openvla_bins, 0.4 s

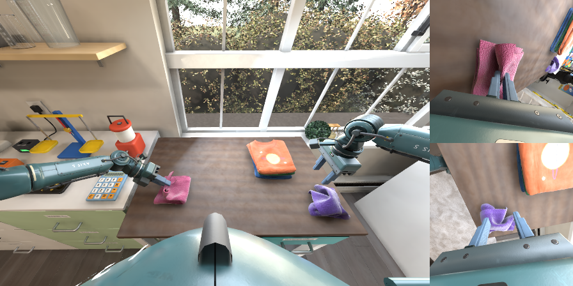R 384 112 516, -1 73 69, 1 -69 73, 50. L -210 177 622, 68 54 49, 73 -48 -48, 8. Base. Head 0 43. Camera 1380, 0 -73 -68

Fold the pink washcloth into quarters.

128 128 128 128 128 128 117 123 129 129 128 126 131 44 128 128 128 128 128
